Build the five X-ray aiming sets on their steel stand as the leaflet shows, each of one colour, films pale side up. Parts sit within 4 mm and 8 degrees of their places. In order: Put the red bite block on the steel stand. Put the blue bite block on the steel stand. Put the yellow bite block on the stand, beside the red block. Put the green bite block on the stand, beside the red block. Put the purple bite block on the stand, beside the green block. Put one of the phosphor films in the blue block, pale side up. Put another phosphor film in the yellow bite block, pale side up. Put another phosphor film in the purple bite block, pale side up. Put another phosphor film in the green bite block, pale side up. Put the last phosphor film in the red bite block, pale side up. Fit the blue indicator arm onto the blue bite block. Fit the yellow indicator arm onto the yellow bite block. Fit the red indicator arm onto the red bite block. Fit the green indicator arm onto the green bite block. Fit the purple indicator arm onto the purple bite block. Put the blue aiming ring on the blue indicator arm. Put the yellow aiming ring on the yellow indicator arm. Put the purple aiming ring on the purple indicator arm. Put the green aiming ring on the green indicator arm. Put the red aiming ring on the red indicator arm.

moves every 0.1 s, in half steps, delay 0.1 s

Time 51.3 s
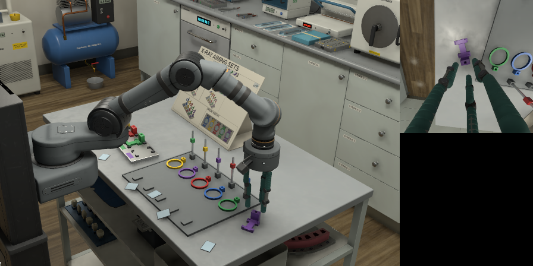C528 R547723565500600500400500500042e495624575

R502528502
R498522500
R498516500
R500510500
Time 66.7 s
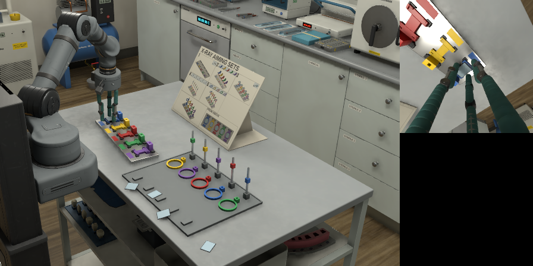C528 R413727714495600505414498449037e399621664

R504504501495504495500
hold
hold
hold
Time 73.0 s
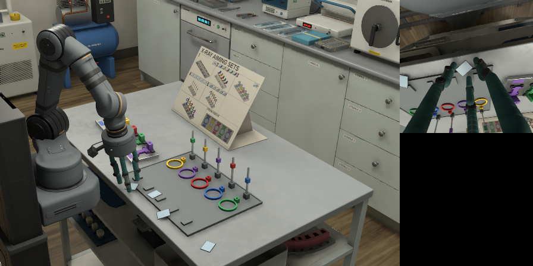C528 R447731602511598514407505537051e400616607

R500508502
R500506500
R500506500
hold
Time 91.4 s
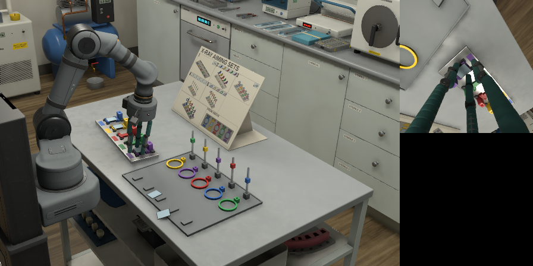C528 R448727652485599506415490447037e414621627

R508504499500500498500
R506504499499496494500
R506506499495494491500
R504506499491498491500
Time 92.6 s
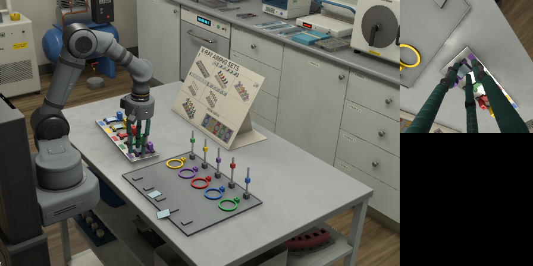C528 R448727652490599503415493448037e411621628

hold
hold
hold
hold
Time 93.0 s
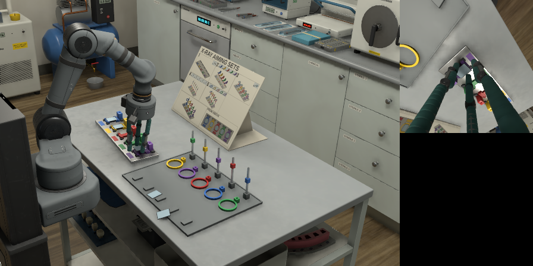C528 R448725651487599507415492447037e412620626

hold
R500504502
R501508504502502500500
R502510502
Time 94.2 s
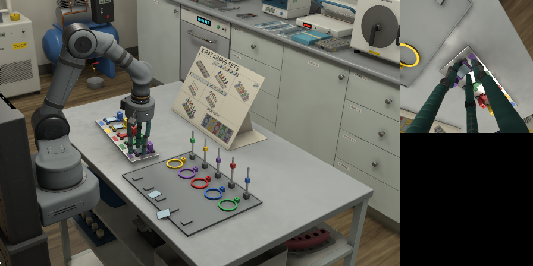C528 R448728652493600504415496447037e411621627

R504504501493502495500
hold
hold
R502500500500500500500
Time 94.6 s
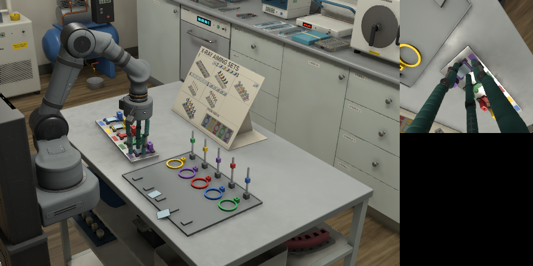C528 R448728652495600501414496448037e410621628

hold
hold
hold
R502500500500500500511
hold
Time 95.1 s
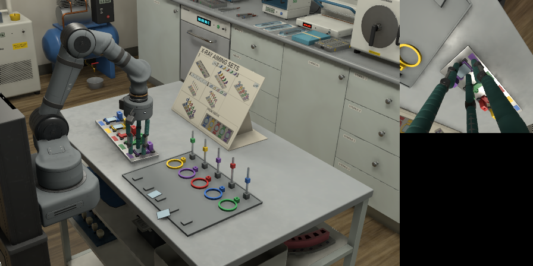C528 R448728652494600501414495448037e410621628

hold
hold
R498500500
R502480498
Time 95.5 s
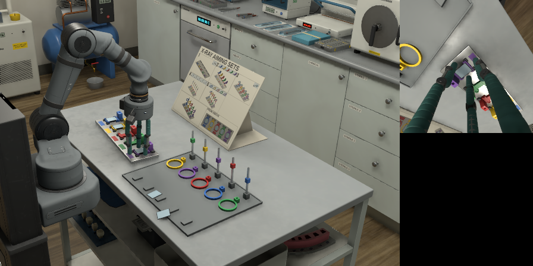C528 R449728652494600501414496448048e410621628

R509450495498500498500
R535438469500504498500
R568442435502510500503
R587462401504514503503
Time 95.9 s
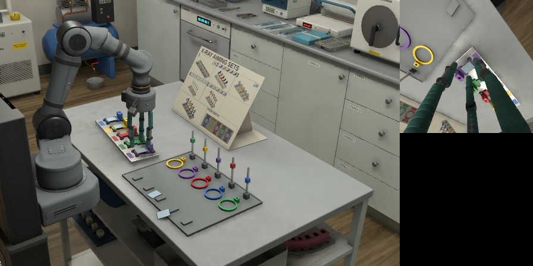C528 R453718648496600501413497450048e408619626

R586486381506514503500
R573504367506516501500
R560512361504518501500
R547516357502516500500
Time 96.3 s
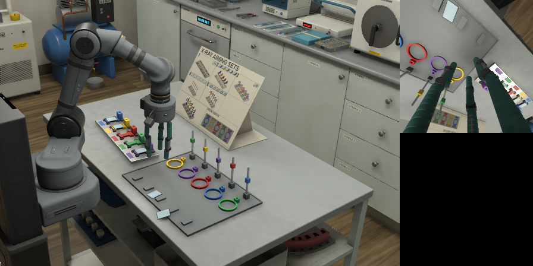C528 R472716618495600507408498462051e422618616

R535520355502516500500
R519522351502516498500e547516438
R507524352504516499500
R491524363502514500500
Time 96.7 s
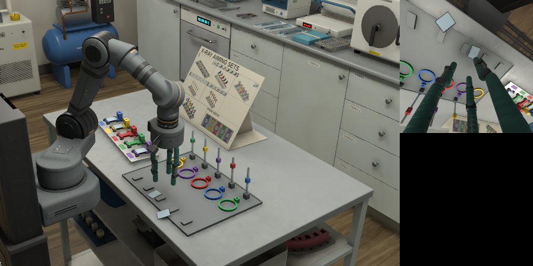C528 R477720590496599511404499471051e431620606

R481528376500512500500
R479530408500510500500
R480528443
R488518472498502500500
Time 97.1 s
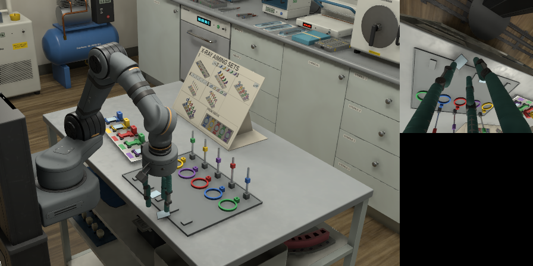C528 R474726566497599515402500480051e438623592

R497508493
hold
hold
hold
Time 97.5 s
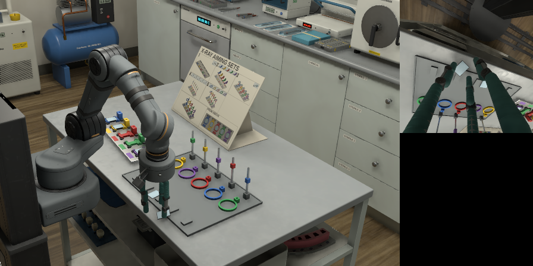C528 R473728564497599514402500480051e439624589

R502502500497500504500
R504504499497500508500
R508506499496500512500
R508508499498500512500
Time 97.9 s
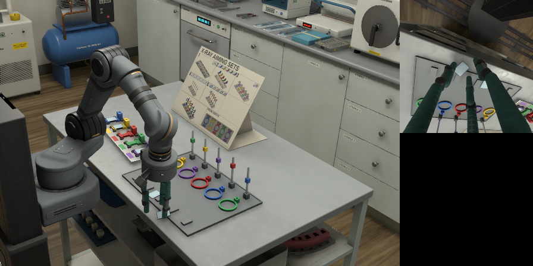C528 R473728564493599512402496480051e440625589

R506508501499500510500
R502508502
R500508502
R500508502
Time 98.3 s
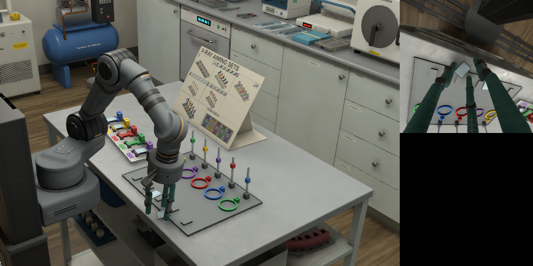C528 R474730564487599511403490480051e445627588

hold
R500502500
R498500500500500500483
hold
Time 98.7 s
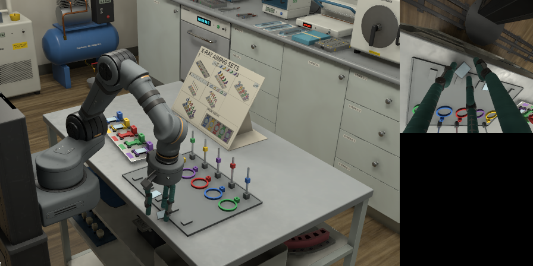C528 R474731564488599511402490480051e445627588

R500500500
hold
hold
hold
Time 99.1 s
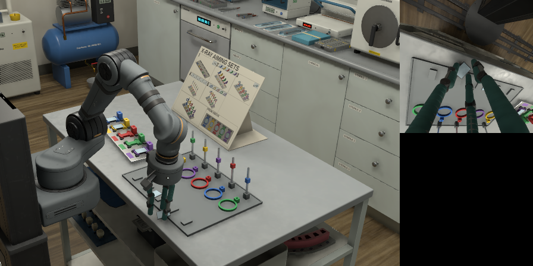C528 R474731564488599511402490480036e445627588

hold
hold
R510478514
R521456535500498502500
R532450575499492506500
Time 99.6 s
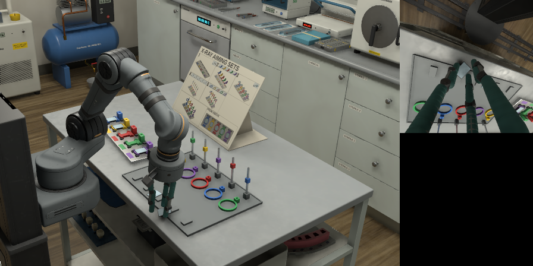C528 R476726568487599511403489480036e445625591

R539454611499490508500
R534458632497488510500
R522462641497488510500
R510464643499486510500
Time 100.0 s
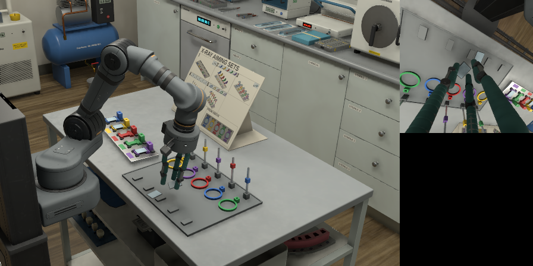C528 R483716595479598506406482472036e445624605

R500466643499486510500
R488468644498486512500e499510564
R475470646498486512500e497514566
R462474642497486510500
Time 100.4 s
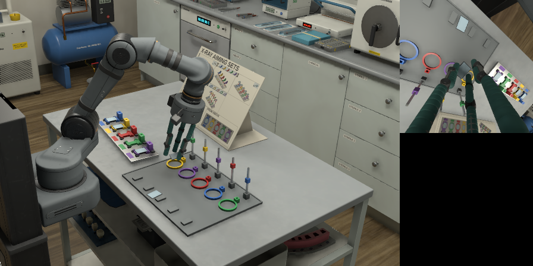C528 R482710622472596502410474464036e445625616

R450478638497486510500
R435486630498488512500
R418496622498488512500
R402514607497488510500
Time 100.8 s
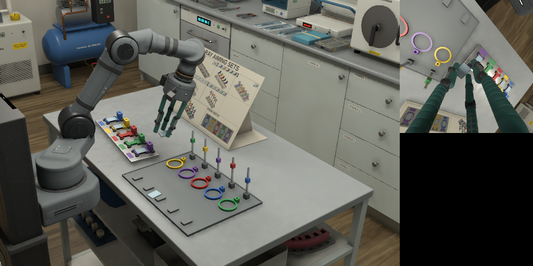C528 R470706651465593495417466456036e443627631

R392532590497488508500e444514553
R399556560499492506500
R410570534499496504500
R438568511
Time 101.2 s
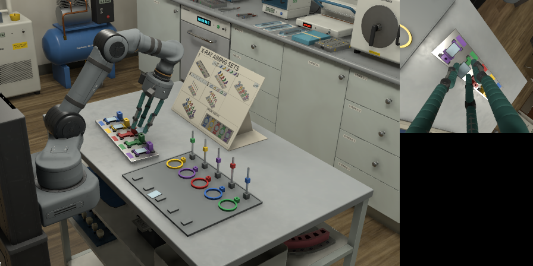C528 R445717668460591488423460451036e430630644

R464552501
R484528498
hold
hold
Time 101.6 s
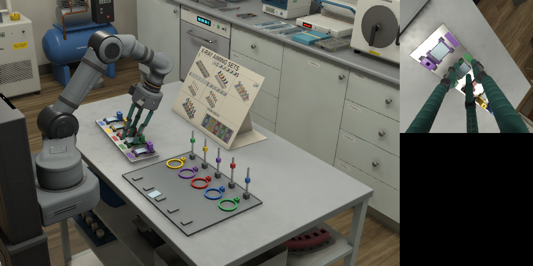C528 R440724668460591489423460451036e428631644

hold
R500500500
R500504502499502504500
R499508504497502508500
R502510502497502506500
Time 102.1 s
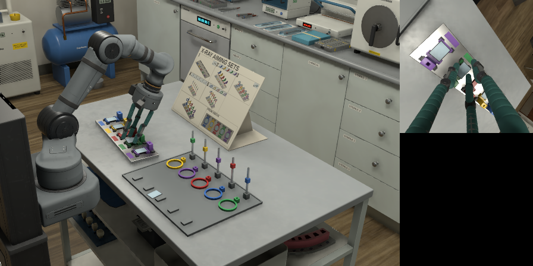C528 R440725668458590489423458452036e430633645

R502510502
R504506499500502500500
R508506497
R508508499499498496500
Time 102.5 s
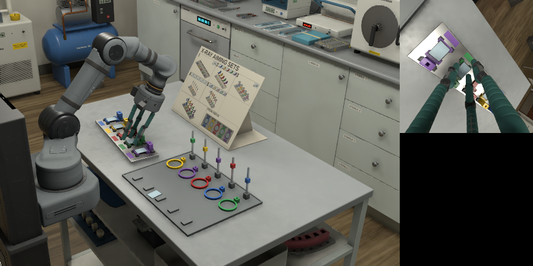C528 R440726669457589488423457453036e431633646

R506508499497494492500
R500500500500502502500
hold
hold
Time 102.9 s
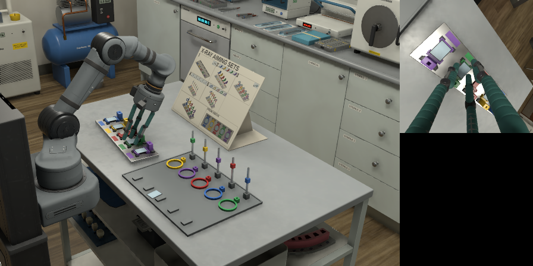C528 R441726669456589488423456454036e431633646

hold
hold
hold
hold
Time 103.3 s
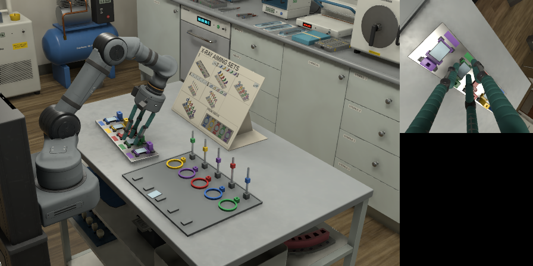C528 R440726669456589488423456454036e431633646

R500494500504496501500
R500488500506492501500
hold
hold
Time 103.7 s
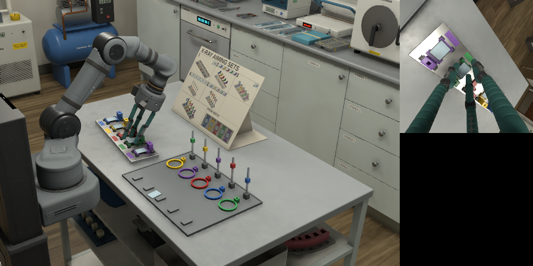C528 R441724669456589489425457450036e431632645

R500500500
hold
hold
R498504500502500498500
R496508499
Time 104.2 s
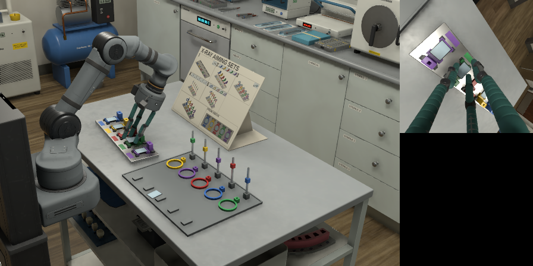C528 R441724669456589489425457450036e430632645

R496510499
R500510502
R506506501502502500500
R508506499
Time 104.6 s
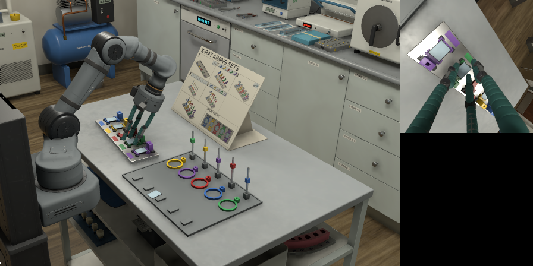C528 R440726668457590490425458450036e430632645

R508506499499498496500
R508508499497494492500
R504508501493494489500
R502506502492498489500
